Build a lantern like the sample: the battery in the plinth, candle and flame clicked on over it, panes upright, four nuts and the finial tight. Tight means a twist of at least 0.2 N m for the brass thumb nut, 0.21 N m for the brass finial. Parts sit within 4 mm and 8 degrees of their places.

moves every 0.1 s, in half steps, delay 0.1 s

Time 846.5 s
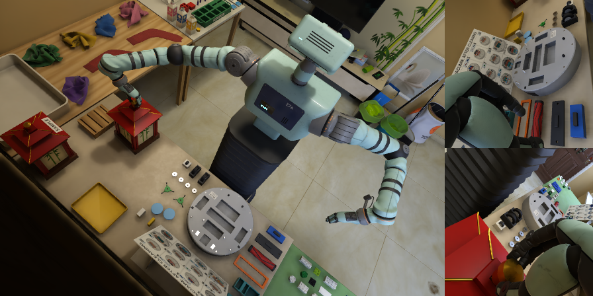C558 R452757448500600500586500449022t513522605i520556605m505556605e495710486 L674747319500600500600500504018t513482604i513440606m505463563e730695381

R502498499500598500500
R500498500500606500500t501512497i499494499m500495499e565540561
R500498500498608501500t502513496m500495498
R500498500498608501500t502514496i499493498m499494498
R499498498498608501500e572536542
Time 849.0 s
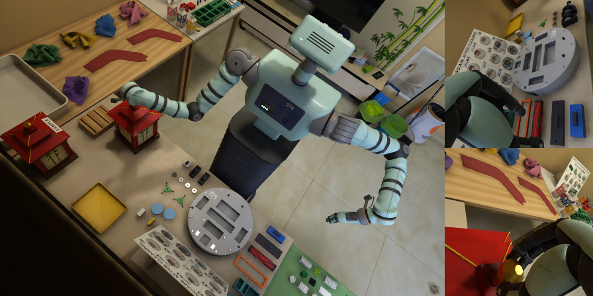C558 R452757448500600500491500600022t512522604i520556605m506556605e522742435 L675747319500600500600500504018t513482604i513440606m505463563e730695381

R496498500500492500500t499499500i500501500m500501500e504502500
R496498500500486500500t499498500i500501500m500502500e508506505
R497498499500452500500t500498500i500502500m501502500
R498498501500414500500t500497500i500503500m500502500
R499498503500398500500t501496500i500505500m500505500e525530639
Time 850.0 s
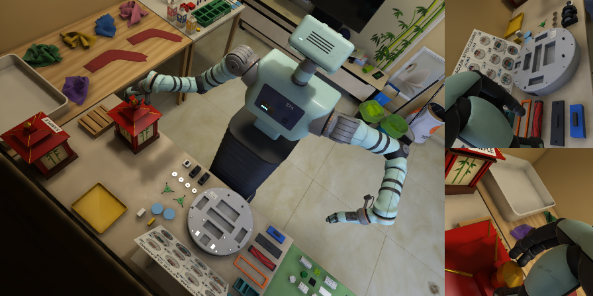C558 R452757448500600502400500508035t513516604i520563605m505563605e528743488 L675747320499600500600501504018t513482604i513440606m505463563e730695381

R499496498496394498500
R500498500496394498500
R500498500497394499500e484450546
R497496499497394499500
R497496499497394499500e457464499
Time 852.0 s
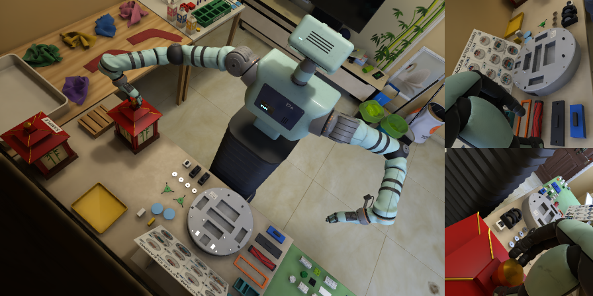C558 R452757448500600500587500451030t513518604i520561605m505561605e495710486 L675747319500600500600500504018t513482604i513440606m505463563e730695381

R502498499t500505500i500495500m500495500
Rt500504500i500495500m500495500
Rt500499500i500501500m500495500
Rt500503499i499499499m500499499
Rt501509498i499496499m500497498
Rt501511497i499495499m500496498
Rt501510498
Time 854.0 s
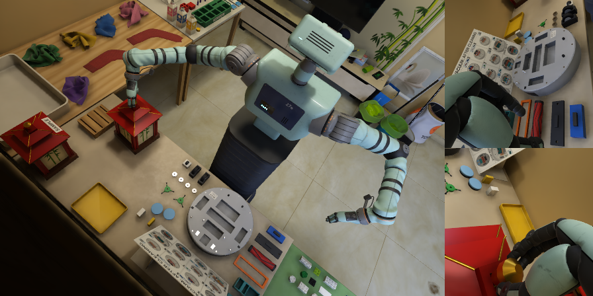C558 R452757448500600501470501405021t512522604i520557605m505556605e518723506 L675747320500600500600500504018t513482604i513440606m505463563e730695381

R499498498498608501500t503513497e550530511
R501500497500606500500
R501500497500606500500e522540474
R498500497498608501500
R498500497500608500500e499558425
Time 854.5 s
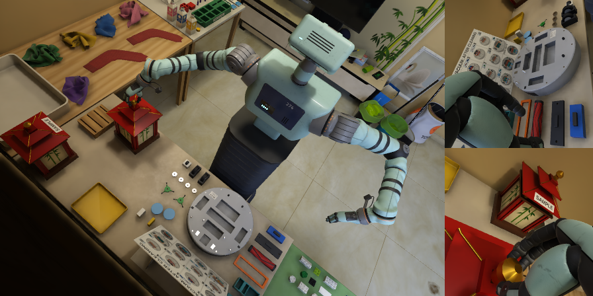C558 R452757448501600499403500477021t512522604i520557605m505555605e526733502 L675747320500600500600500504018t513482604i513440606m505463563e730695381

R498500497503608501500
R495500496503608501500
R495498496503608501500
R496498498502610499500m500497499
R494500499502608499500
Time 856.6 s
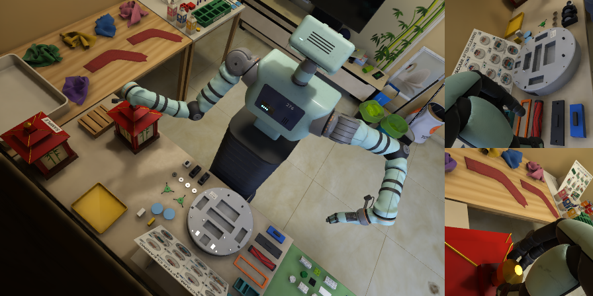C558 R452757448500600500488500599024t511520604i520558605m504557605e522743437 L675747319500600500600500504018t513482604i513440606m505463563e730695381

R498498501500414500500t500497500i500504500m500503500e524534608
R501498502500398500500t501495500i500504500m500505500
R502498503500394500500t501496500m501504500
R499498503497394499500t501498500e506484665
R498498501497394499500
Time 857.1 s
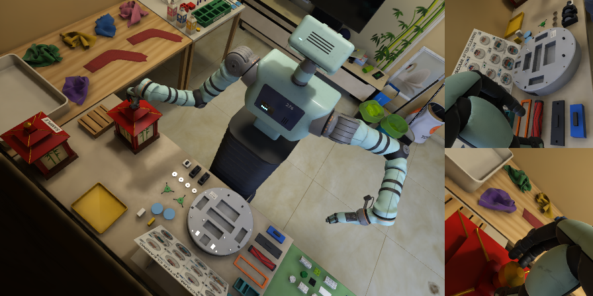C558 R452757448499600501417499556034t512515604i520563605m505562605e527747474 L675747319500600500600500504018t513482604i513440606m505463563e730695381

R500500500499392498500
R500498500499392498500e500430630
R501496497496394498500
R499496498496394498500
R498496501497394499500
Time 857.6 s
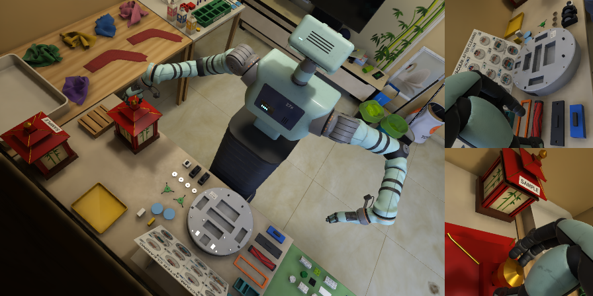C558 R452757448500600502409501458035t512515604i520563605m505563605e526730505 L675747320500600500600500504018t513482604i513440606m505463563e730695381

R498498501497394499500e471460518
R497498499497394499500
R496496498497394499500e447472480
R498496497499394498500
R498496497499396498500
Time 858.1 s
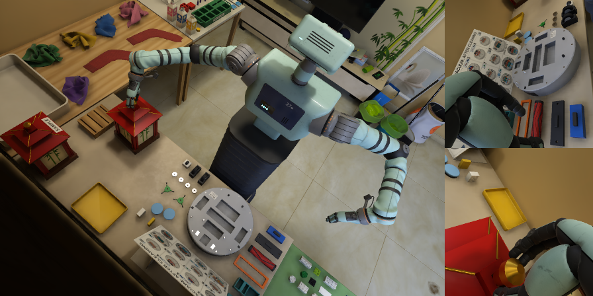C558 R452757448499600501488501401035t512515604i520563605m505563605e513720504 L675747320500600500600500504018t513482604i513440606m505463563e730695381

R499496498499394498500
R499496498500394500500e430466435
R499494498500394500500
R500494500502402499500
R498494501503440501500
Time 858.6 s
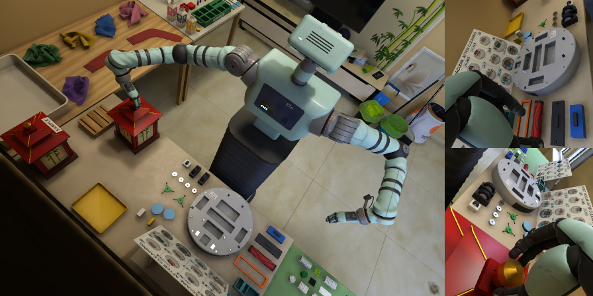C558 R452757448500600499577500436035t512515604i520563605m505563605e496711488 L674747319500600500600500504018t513482604i513440606m505463563e730695381

R498494501503478501500
hold
R501496502500500500500
R500498500t501504500i500497500m500497500
Rt501506500i500495500m500495500
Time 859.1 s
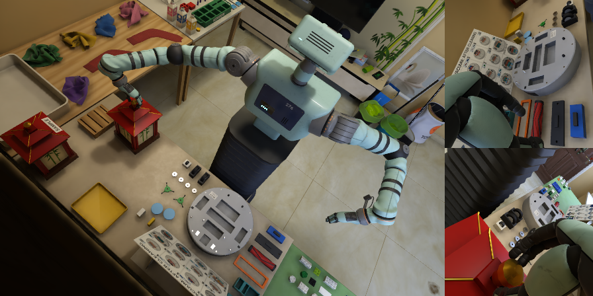C558 R452757448500600500587500451035t512515604i520563605m505563605e495710486 L675747319500600500600500504018t513482604i513440606m505463563e730695381

R501498497i500495500m500495500
Rt500505500i500495500m500495500
Rt500504500i500495500m500495500
Rt500499500i500499500m500497500
Rt500505499i500497499m500498499
Rt501511497i499495498m500496498
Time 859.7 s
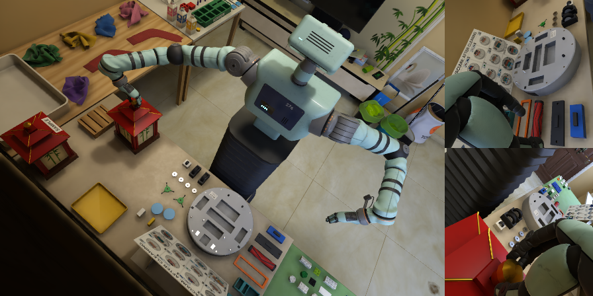C558 R452757448500600500587500451022t513522604i520556605m506556605e495710486 L674747319500600500600500504018t513482604i513440606m505463563e730695381

Rt501515496i499493498m500495497
hold
Rm499494498
Ri499493498
R500496500500508500500
R502498499500546500500
R502498499500586500500e543532553
R500498500500604500500
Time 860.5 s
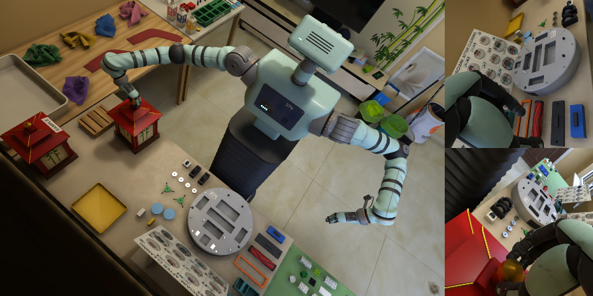C558 R452757448500600501566501425021t513522604i520556605m505555605e500713492 L674747319500600500600500504018t513482604i513440606m505463563e730695381

R500498500500608500500
R502498499498606501500e573536558
R500498500498606501500
R499498498498608501500e567530542
R501500497500608500500e559528529
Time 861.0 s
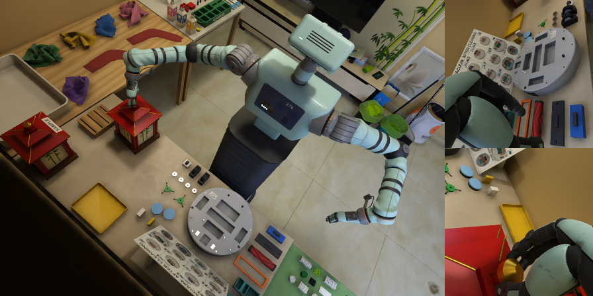C558 R452757448500600501469501405021t512522604i521556605m505555605e518721507 L675747320500600500600500504018t513482604i513440606m505463563e730695381

R501498497498608501500e547528515
R499498498498606501500
R499500498500606500500t504514496e520540475
R501500497500608500500
R498500497500608500500e499558427
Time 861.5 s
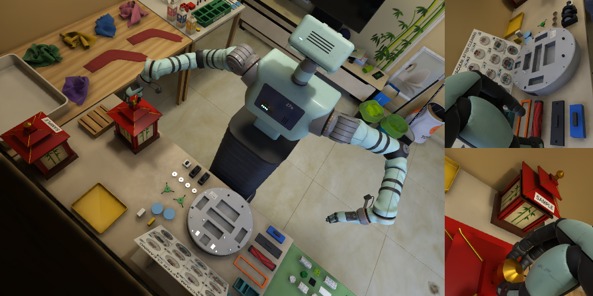C558 R452757448501600500403501477021t512522604i521556605m505555605e526731504 L675747320500600500600500504018t513482604i513440606m505463563e730695381

R498498497501608502500
R498498497503608501500
R496498498502608499500
R494498499502608499500
R494498499503608501500
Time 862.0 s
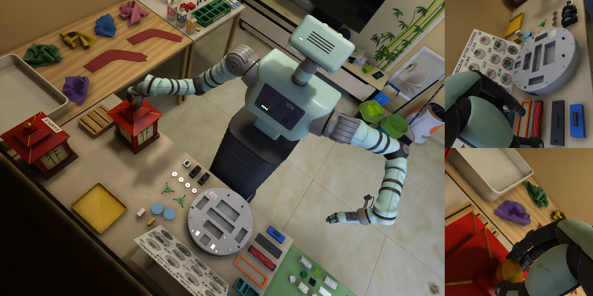C558 R452757448500600498431501572021t512521604i520555605m504554605e525747467 L675747319500600500600500504018t513482604i513440606m505463563e730695381

R496498498504608500500e491488311
R498500497503600498500
R501500494503560498500
R499498498503520498500
hold
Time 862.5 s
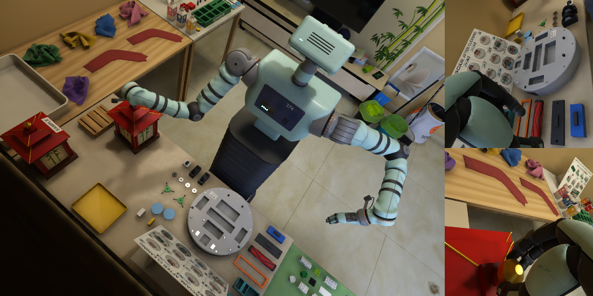C558 R452757448500600499492501600021t512522604i520556605m504555605e522742435 L675747319500600500600500504018t513482604i513440606m505463563e730695381

hold
R497498499502496499500t503510498i499494499m501496499
R497498499500492500500t501504500i500498500m500499500
R497498499500492500500t500499500i500501500m500501500e506502501
R496498500500486500500t499499500e507506507
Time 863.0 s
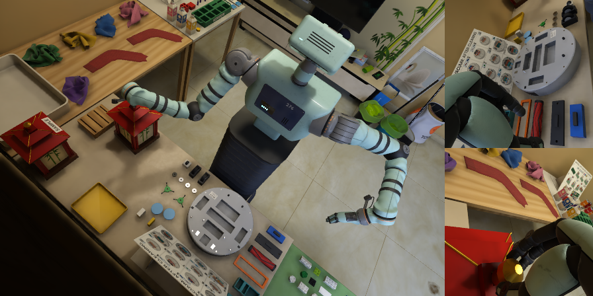C558 R452757448500600500488500599023t512521604i521557605m504556605e523743436 L675747319500600500600500504018t513482604i513440606m505463563e730695381

R496498500500450500500t499498500i500502500m500502500
R497498502500414500500t500498500i500502500m500502500
R499498503500398500500t500495500i500504500m500505500e523528637
R501498502500394500500i500504500m500505500
R501500502499392498500t501497500m501504500e509488663
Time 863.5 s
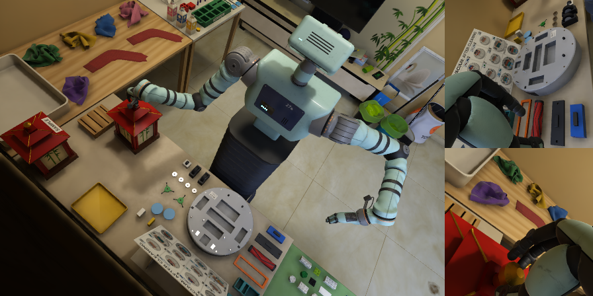C558 R452757448499600501430499571031t512517604i521560605m504561605e527748455 L675747319500600500600500504018t513482604i513440606m505463563e730695381

R501500502496392498500t501499500
R500498500496394498500
R499496498497394499500e499432631
R500498500497394499500i499501500
R500498500497394499500
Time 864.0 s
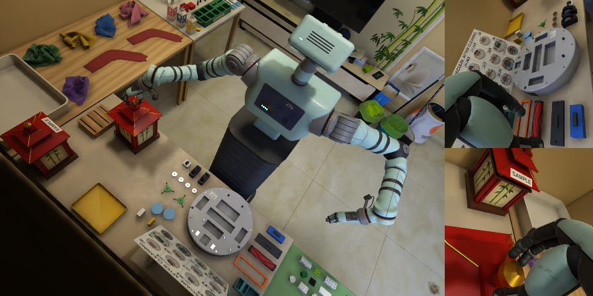C558 R452758448500600502405501468035t513515604i520563605m505563605e527734501 L675747320500600500600500504018t513482604i513440606m505463563e730695381

R499496498497394499500e480448546
R497496499497394499500e468460520
R497496499497394499500
R496496498497394499500e445468481
R497496499499394498500
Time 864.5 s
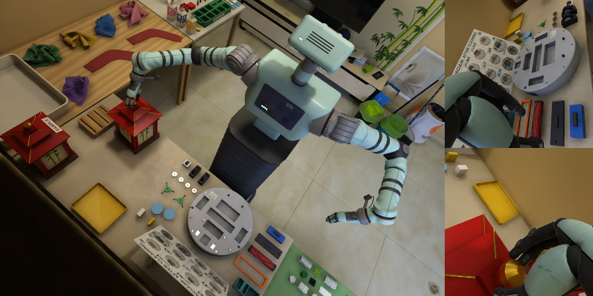C558 R452758448499600501478501403035t513515604i520563605m505563605e517723505 L675747320500600500600500504018t513482604i513440606m505463563e730695381

R499496498499394498500
R498496497499394498500e427466445
R499496498500394500500
R499496498500394500500
R497494499502402499500
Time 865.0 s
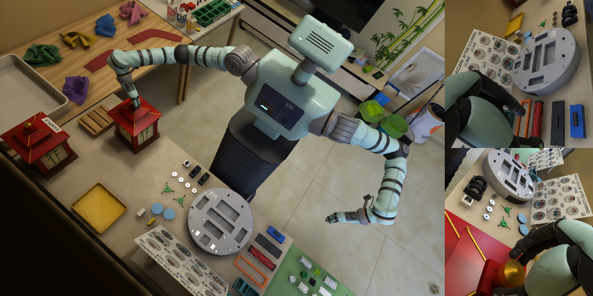C558 R452758448500600499571500429035t513515604i520563605m505563605e499713491 L674747320500600500600500504018t513482604i513440606m505463563e730695381

R497494499502438499500
R500494500
hold
hold
hold
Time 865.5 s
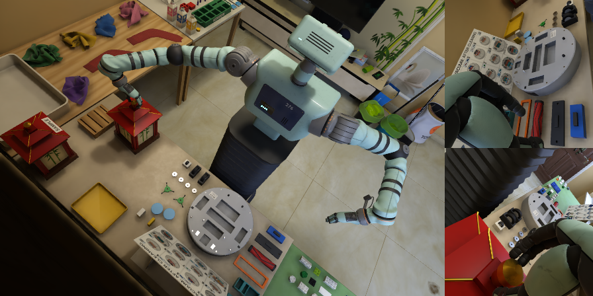C558 R452757448500600500587500451035t513515604i520563605m505563605e495710486 L675747319500600500600500504018t513482604i513440606m505463563e730695381

hold
R499498498t500505500i500495500m500495500
hold
Rt500505500i500495500m500495500
Rt500504500i500495500m500495500
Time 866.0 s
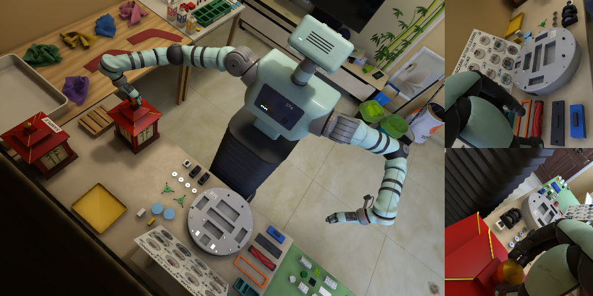C558 R452757448500600500587500451026t513520604i520559605m505559605e495710486 L674747319500600500600500504018t513482604i513440606m505463563e730695381

Rt500504500i500495500m500495500
Rt500499500i501500500m500494500
Rt500504499i500498499m500498499
Rt501510498i499495499m500496498
Ri499495499
hold
R500498500500524500500t501510498i499495499m500495498
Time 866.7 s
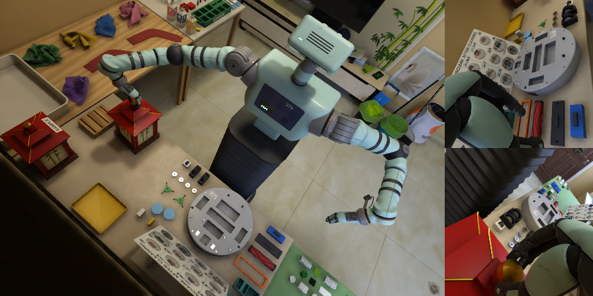C558 R452757448500600500587500451022t513521604i520556605m506556606e495710486 L674747319500600500600500504018t513482604i513440606m505463563e730695381

R500498500500568500500e535528540
R500498500500598500500
R500500500500606500500t501512497i499494498m499495498
R500500500500606500500t501513496i499493498m499494498
R500498500498606501500t502514496e572538554
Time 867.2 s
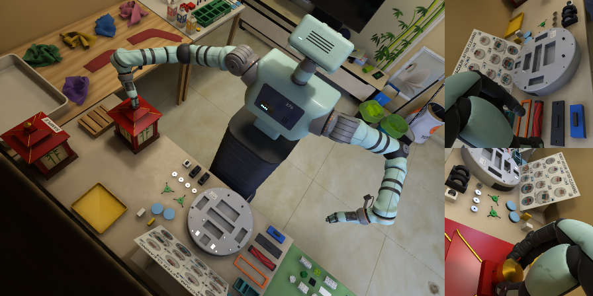C558 R452757448501600501520501402021t512522604i520556605m505555605e509718500 L675747320500600500600500504018t513482604i513440606m505463563e730695381

R499498498498608501500
R499500498500608500500e565530535
R501500497500606500500e555528519
R501500497498606501500e543530504
R499500498498606501500
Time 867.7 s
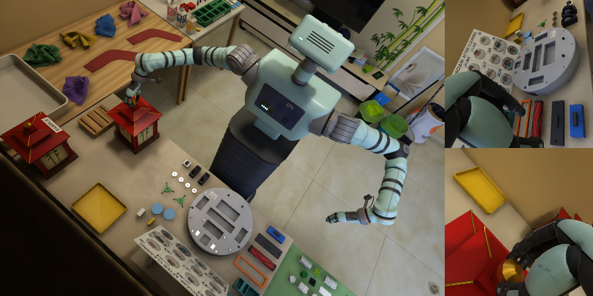C558 R452757448501600501434501425021t512522604i520556605m505555605e522724508 L675747320500600500600500504018t513482604i513440606m505463563e730695381

R499500498500606500500e514546463
R498500497503608501500
R498500497503608501500
R498500497500608500500e493566381
R496500498502608499500
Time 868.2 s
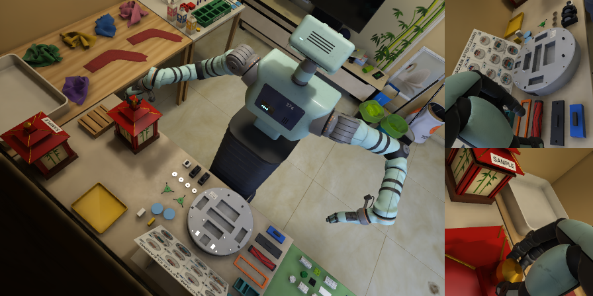C558 R452757448500600498404500528021t513522604i520556605m505554605e526741489 L675747319500600500600500504018t513482604i513440606m505463563e730695381

R496498498502608499500
R496498498503608501500
R496498498504608500500
R496498498503606498500
R498500497503580498500
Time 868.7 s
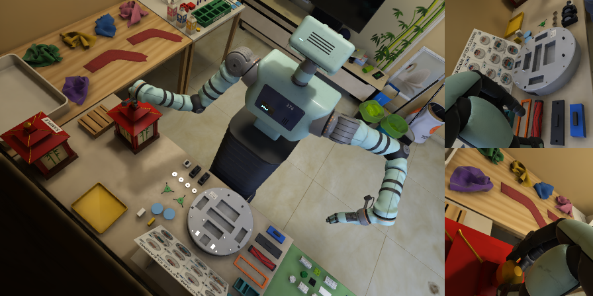C558 R452757448499600498475501597021t511520604i520554605m505554605e523745443 L675747319500600500600500504018t513482604i513440606m505463563e730695381

R498500497503538498500
Rt505515496
hold
hold
R498500501500500500500
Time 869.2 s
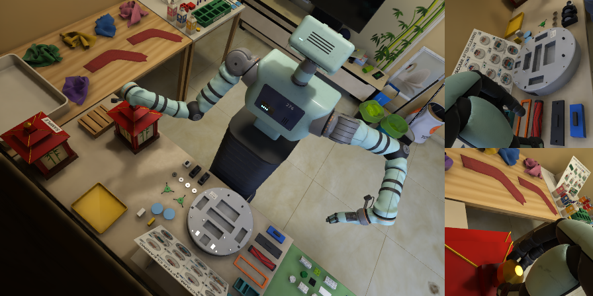C558 R452757448499600500492500600021t511521604i520555605m505555605e522743436 L675747319499600500600501504018t513482604i513440606m505463563e730695381

hold
hold
hold
R496498500499496498500t502509498i499496499m500497499
R496498498501492497500t500502500i500499500m500499500
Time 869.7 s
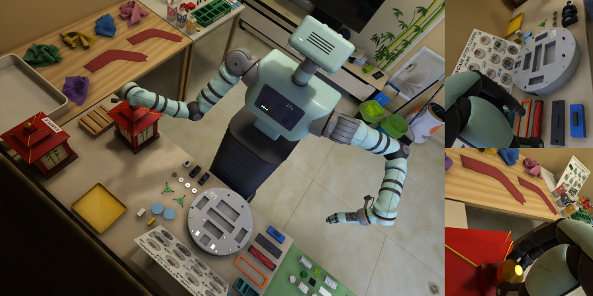C558 R452757448499600499491500600021t512521604i520555605m505555605e522743436 L675747319500600500600500504018t513482604i513440606m505463563e730695381

R496498498502490499500t500499500i500501500m500501500
R496498498500484500500t500498500i500501500m500501500e507506507
R496498500500450500500t500498500i500502500m500502500
R497498499500414500500t500498500i500503500m500502500
R500498500500398500500t500495500i500505500m500506500e521526641
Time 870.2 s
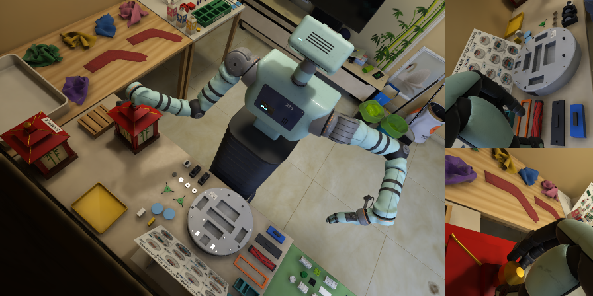C558 R452757448500600500454499589027t512518604i520558605m504558605e526747448 L674747319500600500600500504018t513482604i513440606m505463563e730695381

R499498503500394500500t501497500m501506500
R500500504499394498500i500503500e507482667
R501500502498394497500m501501500
R500498500496392498500
R499498498497392499500e500428633
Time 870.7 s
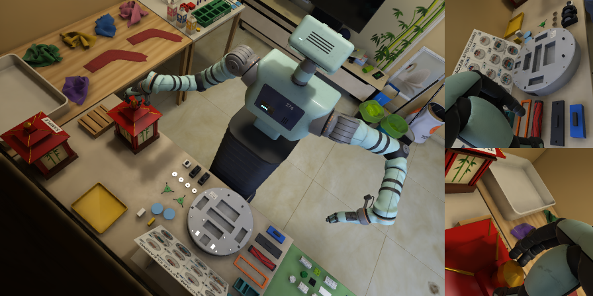C558 R452758448500600501400500508035t513515604i520563605m506563605e527741491 L675747320500600500600500504018t513482604i513440606m505463563e730695381

R499496498497394499500
R500496500496394498500
R500496500497394499500e482448542
R497498499497396499500
R497498499497396499500e457468496
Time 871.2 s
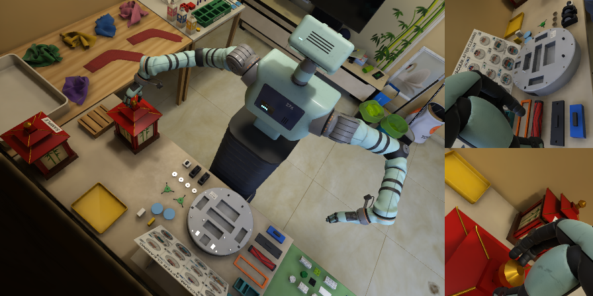C558 R452758448500600501441501419035t513515604i520563605m506563605e522724508 L675747320499600500600501504018t513482604i513440606m505463563e730695381

R497496499497394499500
R496496498499394498500e436472463
R496496498499394498500
R498496497499394498500
R499494498500394500500
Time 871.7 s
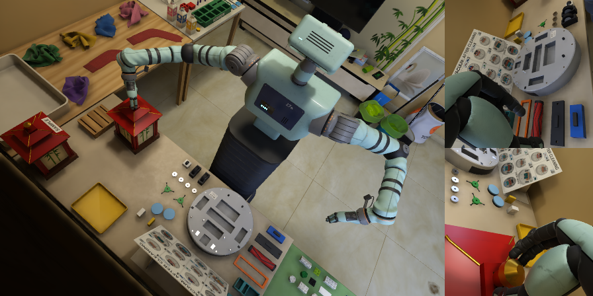C558 R452758448500600500537500407035t513515604i520563605m506563605e506716498 L675747320500600500600500504018t513482604i513440606m505463563e730695381

R500494500500394500500
R498494501500400500500
R497494499501438502500
R497494499503480501500
R501496502
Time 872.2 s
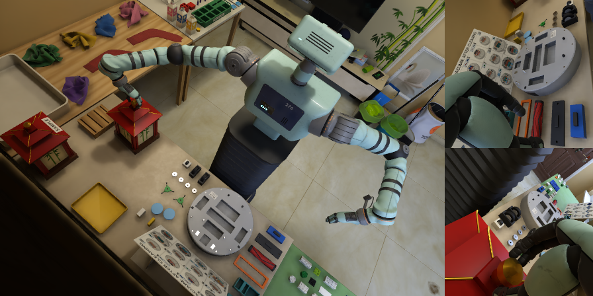C558 R452758447500600500587500451035t513515604i520563605m506563605e495709486 L674747319500600500600500504018t513482604i513440606m505463563e730695381

hold
Rt500503500i500497500m500497500
Rt500505500i500495500m500494500
Rt500505500i500495500
Rt500504500i500495500m500494500
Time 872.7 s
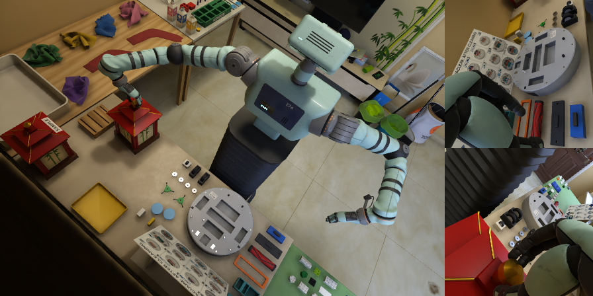C558 R452757448500600500587500451028t513519604i520559605m506559606e495709486 L675747320500600500600500504018t513482604i513440606m505463563e730695381

Rt500504500i500494500m500494500
Rt500504500i500499500m500500499
Rt500504499i500497499m500497498
Rt501509498i499495499m499495498
Rt501513497i499493498m499492498
Rt501512497i499493498
Rt501514496i499491497m500492497
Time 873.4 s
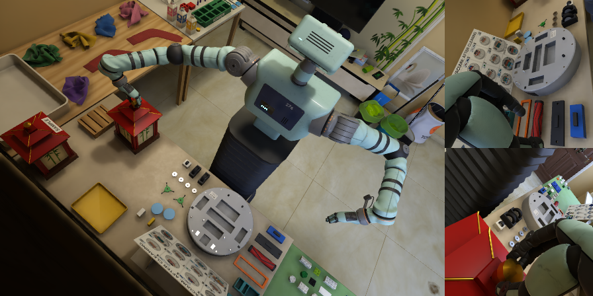C558 R452757448500600500587500451021t513522604i520556605m505556605e495709486 L675747319500600500600500504018t513482604i513440606m505463563e730695381

Ri499492498
R499498498500506500500
R500498500500544500500e521520525
R500500500500582500500
R500500500500598500500
R500498500500604500500
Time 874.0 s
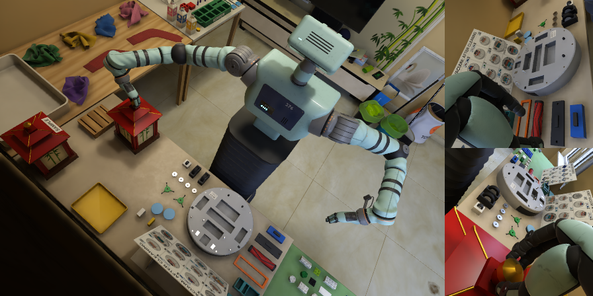C558 R452758448500600501551501414021t512522604i520556605m505555605e502714495 L675747320500600500600500504018t513482604i513440606m505463563e730695381

R500498500498604501500e568536558
R500500500498602501500
R499500498500602500500e566526543
R499500498500604500500
R499500498498604501500e551524520
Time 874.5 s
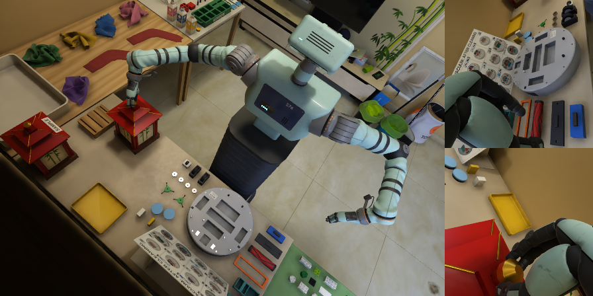C558 R452758448501600501456501410021t512522604i520555605m505555605e519721508 L675747320500600500600500504018t513482604i513440606m505463563e730695381

R499500498498602501500t503514496m500494498e540532503
R499500498500602500500e526538486
R501500497500602500500
R498500497501604502500e502552444
R498500497501604502500
